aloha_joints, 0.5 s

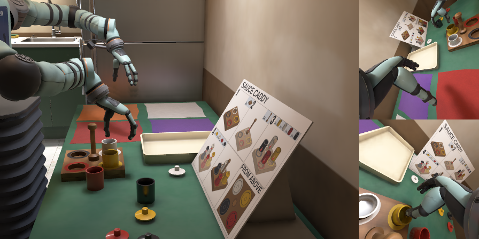R joints 56 51 -70 120 61 -106 129, 445 -157 115, 0 0 -100, 97 -24 0, 56, tips 12 5 105, 18 73 106, 3 73 105. L joints 59 73 -61 122 84 -57 36, 439 173 202, 0 0 -100, -70 72 0, 81, tips 13 10 103, 18 -89 104, 3 -89 105. Torso joints 310. Base. Camera 531 -1219 483, 8 95 -29, 100 -8 1
[1.021, 1.268, -1.059, 2.127, 1.472, -0.997, 0.629, 1.00, 0.013, 0.010, 0.103, 0.018, -0.089, 0.104, 0.003, -0.089, 0.105, 0.971, 0.893, -1.230, 2.091, 1.066, -1.848, 2.246, 0.69, 0.012, 0.005, 0.105, 0.018, 0.073, 0.106, 0.003, 0.073, 0.105, 0.310, 0.000, 0.000, 0.000]

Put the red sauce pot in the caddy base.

[1.021, 1.266, -1.059, 2.125, 1.472, -0.997, 0.628, 1.00, 0.013, 0.010, 0.103, 0.018, -0.089, 0.104, 0.003, -0.089, 0.105, 0.807, 1.217, -1.230, 2.263, 0.823, -1.446, 1.941, 0.70, 0.012, 0.005, 0.105, 0.018, 0.073, 0.106, 0.003, 0.072, 0.105, 0.310, 0.000, 0.000, 0.000]
